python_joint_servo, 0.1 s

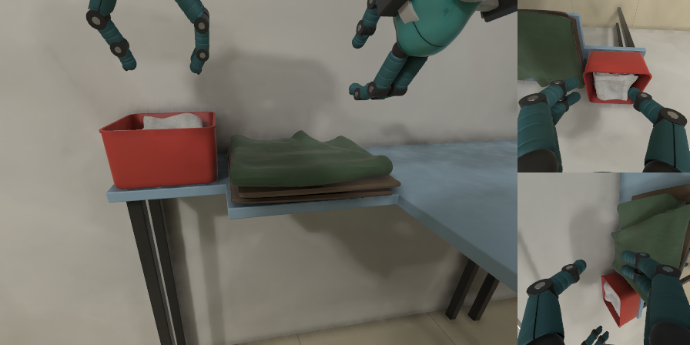R joints 75 76 -51 144 21 -86 -95, 530 -210 991, 90 -1 -43, -43 -1 -90, 50, tips 0 -34 145, 12 33 147, -12 33 147. L joints 134 54 -97 106 86 -70 -8, 558 61 997, 45 -2 -89, 1 100 -1, 69, tips 0 44 145, 12 -43 146, -12 -42 147. Torso joints 414. Base. Head -8 23. Camera 191 -14 980, 91 -14 -39, -15 -99 0
right.servo_j([1.302, 1.331, -0.890, 2.508, 0.372, -1.506, -1.657])
right.gripper.move(0.050)
right.move_thumb(0.000, -0.034, 0.145)
right.move_index(0.012, 0.033, 0.147)
right.move_middle(-0.012, 0.033, 0.147)
left.servo_j([2.339, 0.940, -1.686, 1.841, 1.509, -1.222, -0.147])
left.gripper.move(0.069)
left.move_thumb(0.000, 0.044, 0.145)
left.move_index(0.012, -0.043, 0.146)
left.move_middle(-0.012, -0.042, 0.147)
torso.move(0.414)
base.move(0.000, 0.000, 0.000)
head.move(-0.148, 0.398)

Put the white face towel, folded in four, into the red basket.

right.servo_j([1.302, 1.328, -0.891, 2.499, 0.372, -1.500, -1.660])
right.move_index(0.012, 0.033, 0.146)
right.move_middle(-0.012, 0.033, 0.146)
left.servo_j([2.334, 0.937, -1.687, 1.832, 1.509, -1.219, -0.154])
left.gripper.move(0.070)
left.move_thumb(0.000, 0.044, 0.146)
left.move_middle(-0.012, -0.043, 0.147)
base.move(-0.041, 0.000, -0.001)
